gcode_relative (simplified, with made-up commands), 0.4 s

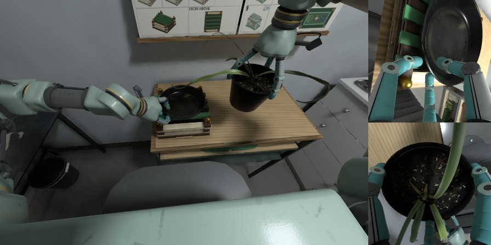R 439 -277 436, 0 0 -100, -67 74 0, 142, tips 0 -81 146, 68 38 147, -72 41 145. L 464 38 271, 45 -43 -78, 59 -51 62, 29, tips 0 23 146, 20 -11 147, -19 -11 146. Base. Head -6 54. Camera 100 -9 707, 57 -6 -82, -10 -100 0

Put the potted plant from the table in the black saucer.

T1 G91 G1 X6.5 Y16.6 Z-0.9 A0.0 B0.0 C0.0 S130.2
T2 G91 G1 X2.5 Y69.5 Z23.9 A0.1 B0.0 C2.7 S29.6
